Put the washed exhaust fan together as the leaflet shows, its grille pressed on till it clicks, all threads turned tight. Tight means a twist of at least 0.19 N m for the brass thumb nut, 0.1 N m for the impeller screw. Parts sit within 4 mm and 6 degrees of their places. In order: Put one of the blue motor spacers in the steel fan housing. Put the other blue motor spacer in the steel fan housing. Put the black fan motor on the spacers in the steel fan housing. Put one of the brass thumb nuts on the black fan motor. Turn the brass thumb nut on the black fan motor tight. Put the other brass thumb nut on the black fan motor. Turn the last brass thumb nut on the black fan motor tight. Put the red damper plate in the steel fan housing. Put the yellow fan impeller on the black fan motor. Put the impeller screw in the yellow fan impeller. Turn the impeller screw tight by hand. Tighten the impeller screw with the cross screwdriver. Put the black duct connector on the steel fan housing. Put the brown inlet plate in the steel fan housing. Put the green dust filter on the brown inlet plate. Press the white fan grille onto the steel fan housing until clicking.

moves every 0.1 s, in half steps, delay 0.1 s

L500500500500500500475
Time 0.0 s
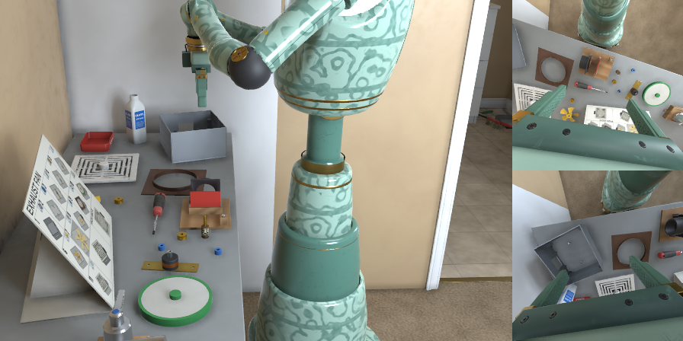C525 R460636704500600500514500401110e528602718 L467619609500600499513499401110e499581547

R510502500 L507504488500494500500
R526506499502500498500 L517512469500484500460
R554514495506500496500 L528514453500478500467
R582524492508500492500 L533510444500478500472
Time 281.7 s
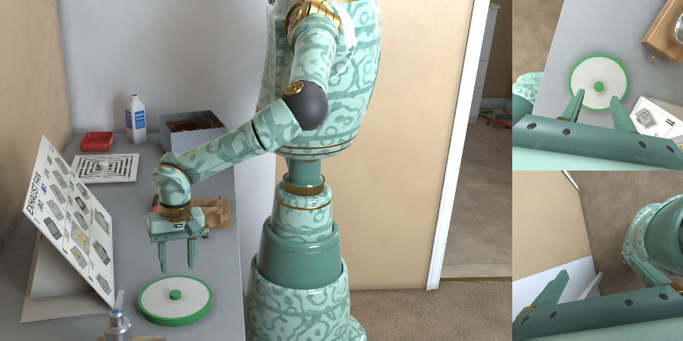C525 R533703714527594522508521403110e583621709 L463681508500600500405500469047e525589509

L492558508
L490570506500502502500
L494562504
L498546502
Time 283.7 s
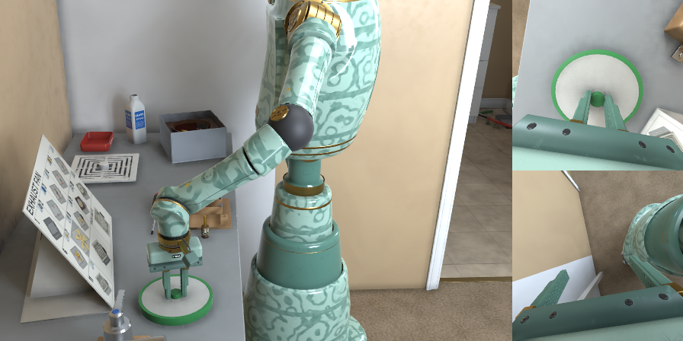C525 R533703713527594522508521403110e583621709 L461697510500600500405500470024e521599513

L498446588500502500500
L497452604
L495454606502502500500
L495454606
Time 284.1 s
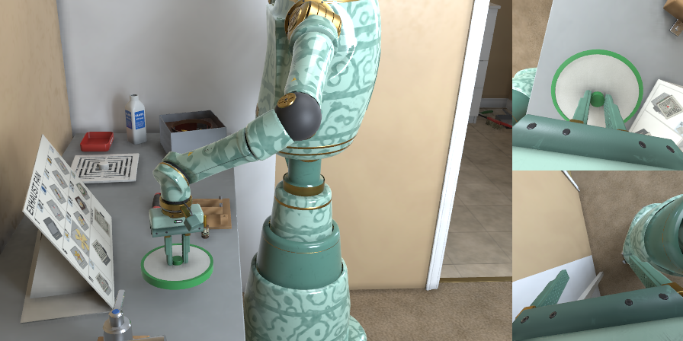C525 R533703714527594522508521403110e583621709 L460686525499600499404499471024e522595512

L495456606502502498500
L495454608500504498500
L495454606
L495456606502502500500
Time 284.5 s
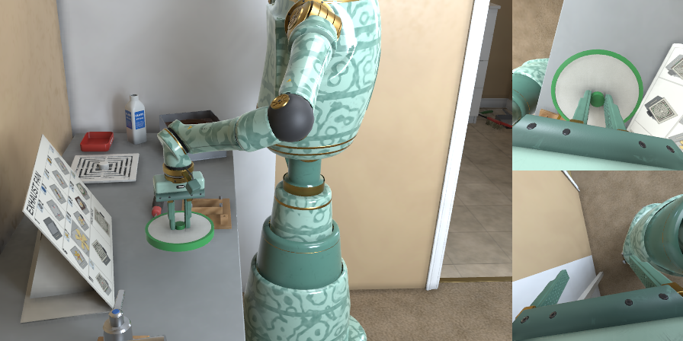C525 R533703714527594522508521403110e583621709 L459677548500600500404500473024e518597513

L495456606502502500500
L495456604
L497456604500502498500
L497458598500504498500
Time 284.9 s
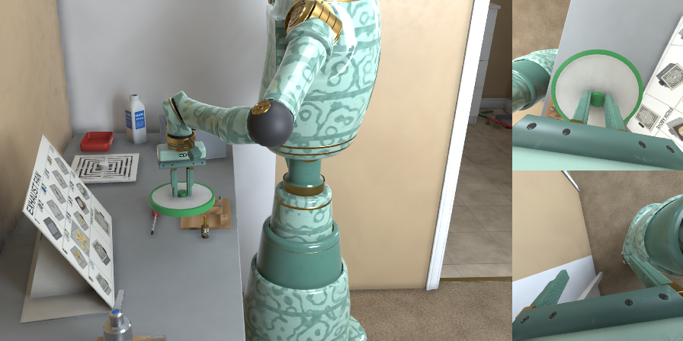C525 R533703713527594522508521403110e583621709 L458667571499600500403499474024e508602519

L496462588
L497472564
L500482540
L501492518
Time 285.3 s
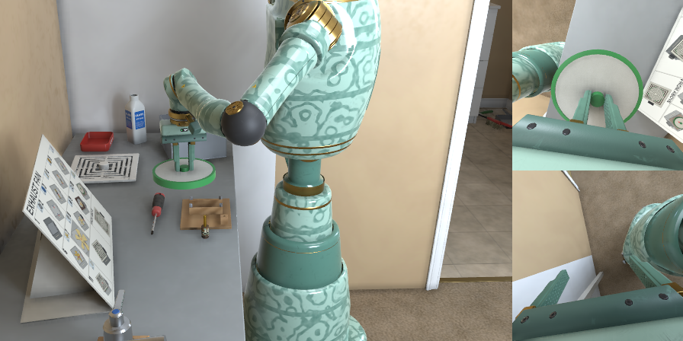C525 R533703714527594522508521402110e583621709 L457659589500600499403500476024e495605528

hold
hold
hold
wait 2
B501499495
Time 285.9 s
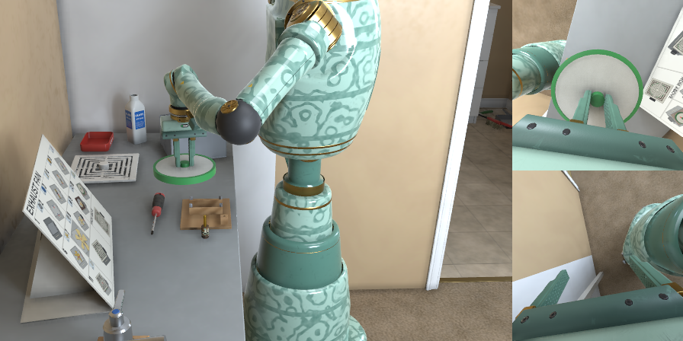C525 R533703714527594522508521402110e583621709 L457658591500600500403500476024e494605529

B502496486
B503492476
B505489465
B506487456
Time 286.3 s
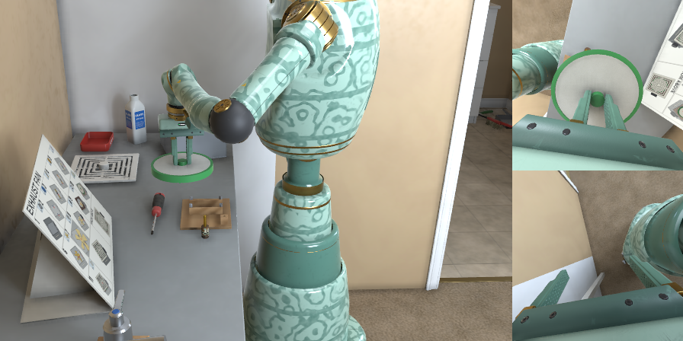C525 R535703716528594521503521402110e586621709 L453658598500600500402500481024e485605535

B507484448
B508481440
B509479432
B509478427
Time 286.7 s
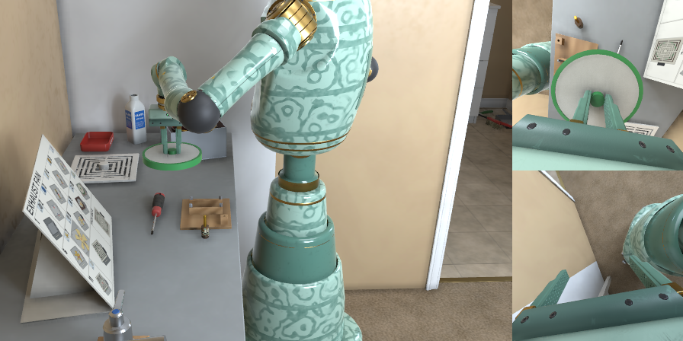C525 R542703722531594517489521403110e591621708 L445658616500600500400500495024e469605548

B510476423
B510475421
B510475419
B510475419
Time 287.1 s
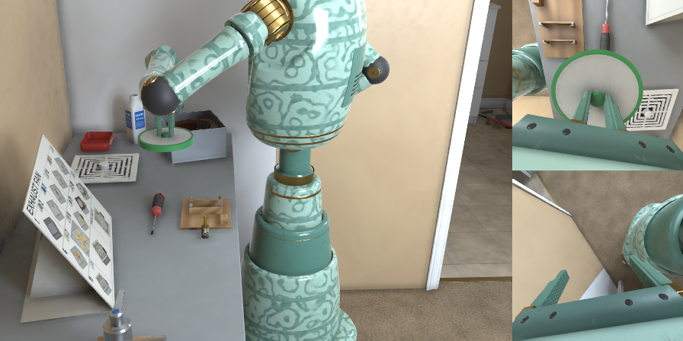C525 R555703729534594509467521408110e599621705 L436658648500600500402500517024e444605577

B510476421
B509477425
B509478428
B509479433
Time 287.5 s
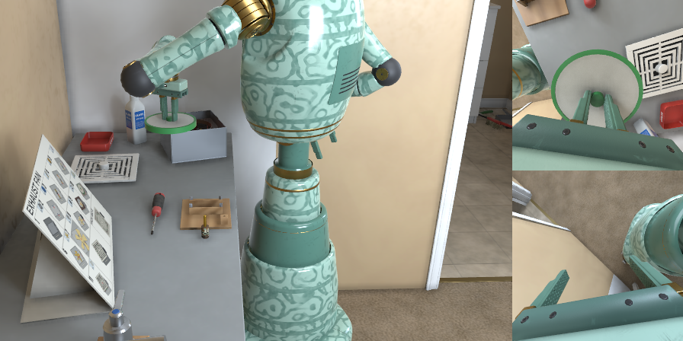C525 R572703734535594500444521420110e609621698 L436658687500600500410500543024e424605620

B508481439
B507484448
B506487456
B505489465
